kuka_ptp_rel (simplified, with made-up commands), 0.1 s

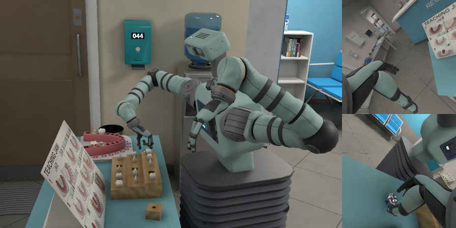R joints 58 89 -65 124 -86 88 53, 308 -276 31, 0 0 -100, -77 64 0, 25, tips 12 13 104, 12 65 106, 5 36 62. L joints 122 132 -67 127 139 -123 93, 318 448 360, 0 -1 -100, -86 -50 0, 81, tips 13 10 103, 18 -89 104, 3 -90 105. Torso joints 184. Base. Camera 669 1290 736, -28 -91 -32, -96 28 3

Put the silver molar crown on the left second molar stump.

R: PTP_REL {A1 -0.52, A2 -0.32, A3 -0.22, A4 -0.28, A5 -0.24, A6 -0.77, A7 0.00}
R: GRIP(18.8)
R: SET_thumb({thumb_x 0.0, thumb_y 1.2, thumb_z 0.0})
R: SET_index({index_x 0.0, index_y -2.7, index_z 0.1})
